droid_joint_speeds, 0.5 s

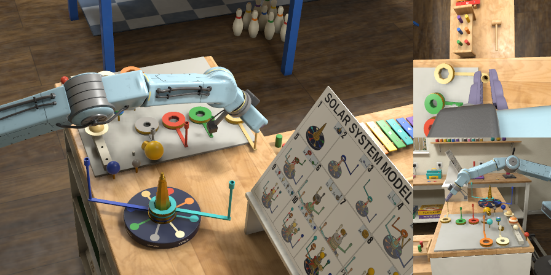R joints 12 69 32 44 -41 38 -9, 885 -2 107, 63 11 -77, 17 -99 0, 12. Torso joints 494. Base. Camera 239 -1226 1236, 29 70 -66, 94 -35 4

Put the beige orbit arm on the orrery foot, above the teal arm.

[-0.21, -0.38, -0.57, 0.48, -0.03, -0.22, 1.01, 1.00, 0.000, 0.000, 0.000, 0.000]
